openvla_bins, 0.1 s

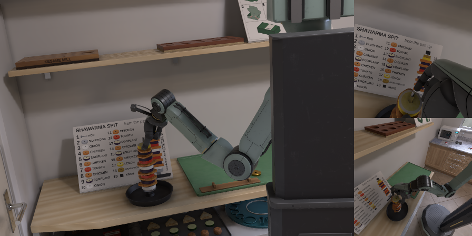R -128 109 1511, -28 91 30, 2 -30 95, 37, tips 22 18 138, 20 95 140, 8 53 87, -13 48 78. Base. Camera 1617, -9 -96 -28

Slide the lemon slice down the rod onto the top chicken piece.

144 127 129 125 125 127 84 130 128 126 128 127 127 128 128 129 128 128 128 128 128 128
